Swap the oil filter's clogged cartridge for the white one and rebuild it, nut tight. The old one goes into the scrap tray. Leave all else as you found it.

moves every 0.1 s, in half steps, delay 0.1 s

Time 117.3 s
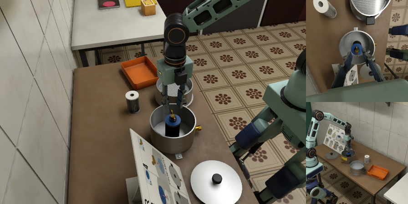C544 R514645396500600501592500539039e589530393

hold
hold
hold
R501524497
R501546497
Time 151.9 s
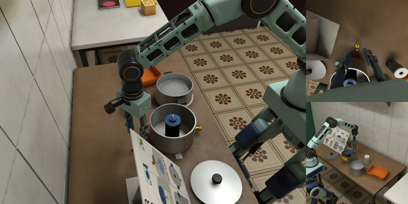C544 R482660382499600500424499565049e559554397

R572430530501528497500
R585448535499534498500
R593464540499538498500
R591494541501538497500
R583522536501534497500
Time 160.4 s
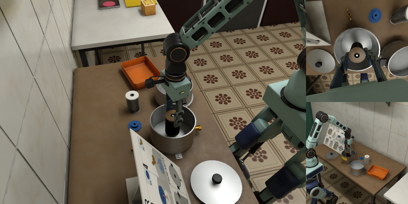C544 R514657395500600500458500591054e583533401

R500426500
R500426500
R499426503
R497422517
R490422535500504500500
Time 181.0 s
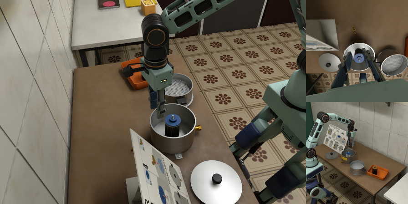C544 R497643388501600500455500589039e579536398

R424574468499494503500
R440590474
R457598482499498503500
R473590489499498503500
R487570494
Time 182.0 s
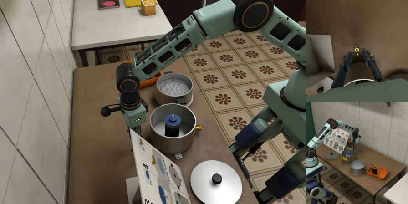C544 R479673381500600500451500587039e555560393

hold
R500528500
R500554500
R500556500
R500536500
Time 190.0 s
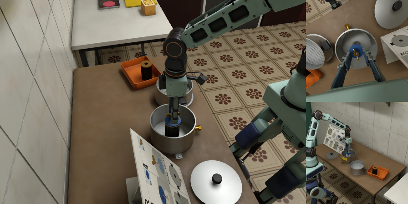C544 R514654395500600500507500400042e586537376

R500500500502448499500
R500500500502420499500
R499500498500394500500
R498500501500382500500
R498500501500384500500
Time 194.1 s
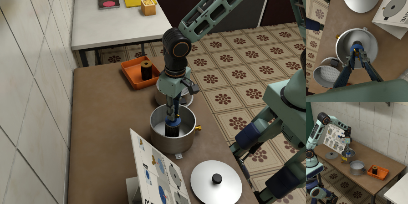C544 R514654395500600500433500426017e583533412

R499500498500620500500
R499500498500618500500
R500500500500620500500
R500500500500618500500
R502500499498618501500
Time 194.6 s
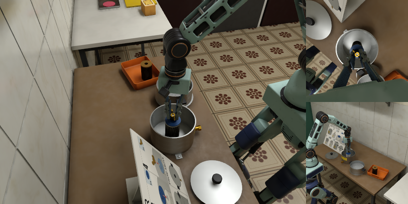C544 R513655395500600500405500530016e584532405

R502500499498616501500
R503500498499618498500
R503500498499618498500
R505500497499618498500
R505500497499618498500
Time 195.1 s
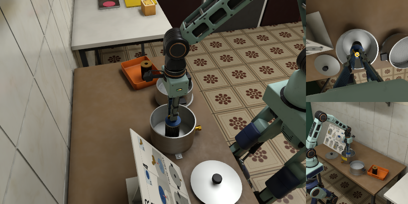C544 R513655395499600501486499599016e585532398

R504500495497616499500
R504500495497616499500
R505500492497618499500
R505500492499618498500
R505500492497618499500
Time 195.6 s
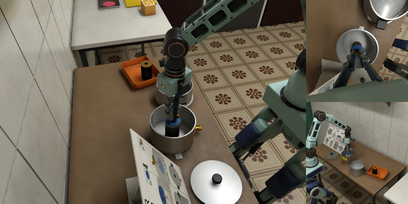C544 R513655396500600501583500556016e585533392

R502500492497618499500
R502500492497620499500
R501500490497616499500
R499500491497616499500
R499500491500616500500
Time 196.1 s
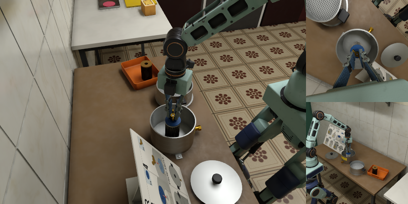C544 R514655396500600500586500449016e585534384

R499500491500612500500
R497500492498592501500
R497500492498566501526
R498500494498534501500
hold
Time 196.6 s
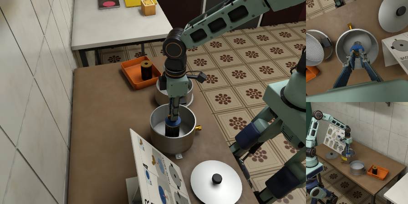C544 R514655395500600500511500401017e585537376

hold
R500500500500500500500
hold
R500502500500496500520
R498502501500474500500
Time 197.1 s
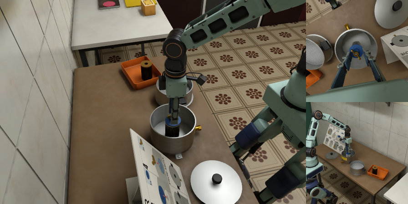C544 R514655394500600500506500400042e586537376

R500500500500448500500
R500498500500418500500
R501498502500394500500
R499500503500384500500
R500500500500382500500
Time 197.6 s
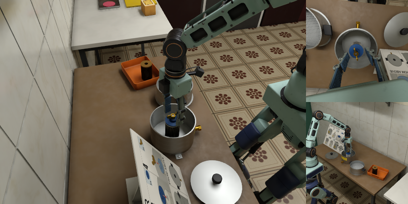C544 R514655395500600500561500421062e585535381

R500500500500384500500
R500500500500384500500
R500500500500384500500
R500500500500384500500
R500500500500382500500
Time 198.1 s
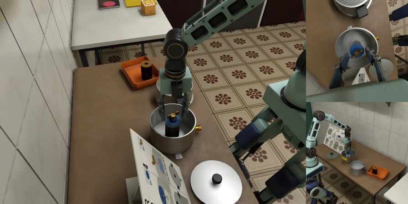C544 R514655395500600500598499520062e585533389

R500498500500380500500
R500498500500382500500
R500500500500382500500
R500502500500382500500
R500500500500382500500
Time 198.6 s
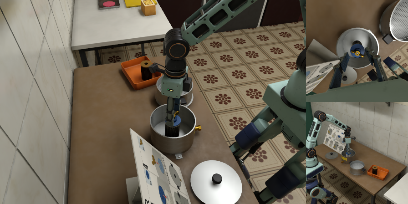C544 R514655395500600500524500597062e585532396

R500500500500384500500
R500500500500386500500
R500500500500384500500
R501500502500382500500
R500500500500382500500
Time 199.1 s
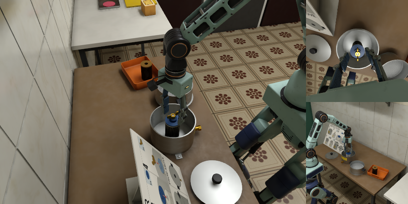C544 R514655394500600500423500564062e584532403

R500500500500384500500
R500500500500382500500
R500500500501382502500
R500500500501382502500
R500500500502382499468
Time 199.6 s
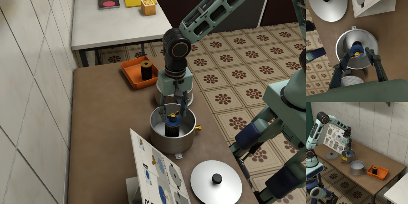C544 R514655395500600500409500458062e584533410

R498500501502384499500
R498502501500388500500
R501500502500408500500
R500500500500434500472
R500500500500466500500
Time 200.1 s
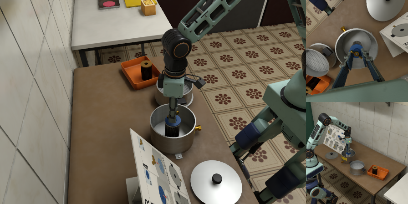C544 R514655395500600500491500400030e582534417

R500500500500488500500
hold
hold
hold
R501500497498526501500
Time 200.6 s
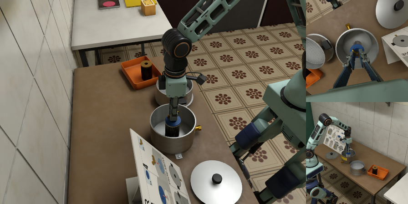C544 R514655395500600500507500400016e582535418

R501500497498554501500
R501500497500584500500
R499500496499608498500
R501500497498616501500
R501500497498620501500
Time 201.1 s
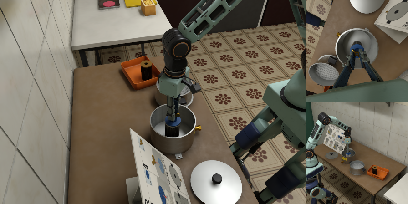C544 R514655395500600500440500420016e583534414

R501500497500618500500
R501500497499618498500
R501500497498618501500
R501500497500620500500
R501500497499620498500
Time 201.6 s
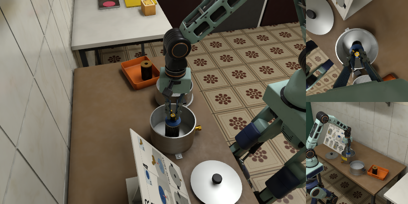C544 R514655395500600500402499518016e584532407

R501500497497620499500
R502500496498618501500
R502500496500618500500
R502500496499620498500
R502500496499620498500
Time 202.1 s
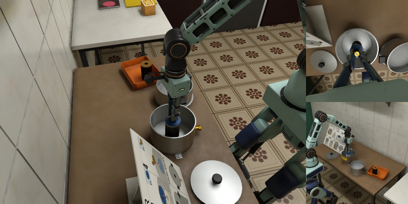C544 R514655395500600500475500597016e585532400

R502500496499616498500
R501500494498618501500
R501500494498620501500
R501500494497618499500
R501500494497622499500
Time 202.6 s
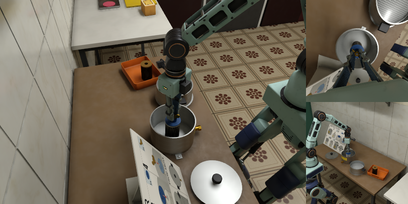C544 R514655395500600501575500566016e585533393

R501500494499620498500
R501500494499620498500
R501500494500620500500
R501500494500620500500
R501500494498618501500
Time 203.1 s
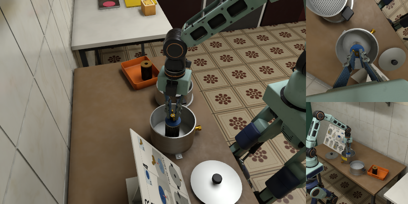C544 R514655395500600501587500450016e585535384

R501500494498620501500
R501500494500614500500
R501500494499594498500
R501500494497566499526
R501500494500536500500
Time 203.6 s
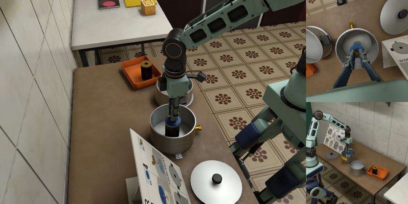C544 R514655395500600500517500401017e585536377

R501500497500514500500
hold
hold
hold
R500500500500496500520
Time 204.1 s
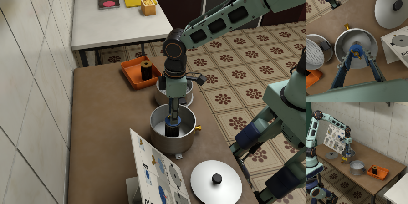C544 R514655395500600500506500400042e585537376

R500500500500474500500
R500500500500448500500
R500500500500420500500
R500500500500394500500
R500500500501384502500
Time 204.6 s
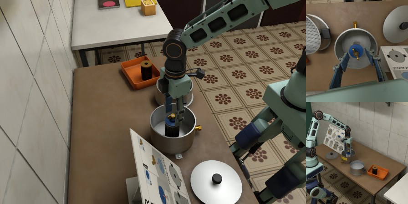C544 R514655394500600500552500414062e585536379

R498500501501380502500
R501500502500382500500
R500500500500382500500
R500498500500382500500
R500500500500380500500
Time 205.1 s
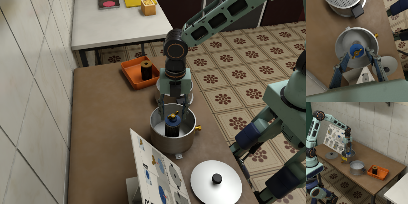C544 R514655395500600500598500521062e585533389

R500500500500384500500
R500500500500382500500
R500500500500384500500
R500500500500384500500
R500500500501384502500
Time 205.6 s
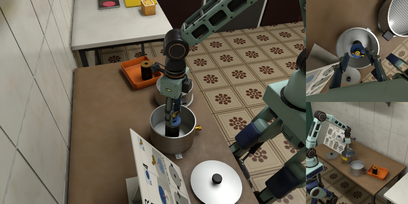C544 R514655394500600500523500597062e584533396

R501500502501384502500
R501500502500384500500
R500500500502384499500
R500500500502382499500
R500500500500382500500
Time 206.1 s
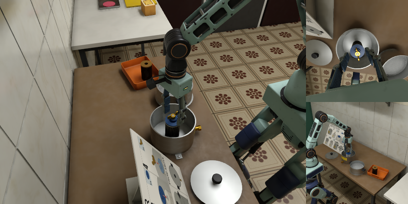C544 R514655395500600500431500572062e584532402

R498500501500382500500
R500500500500384500500
R500500500500382500500
R500500500500382500500
R500500500500382500500
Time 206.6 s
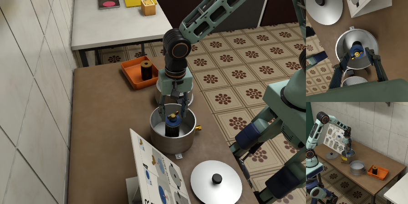C544 R514655395500600500405500469062e584533409

R500500500500382500468
R500500500500382500500
R500500500501386502500
R500500500501408502500
R500500500500434500464
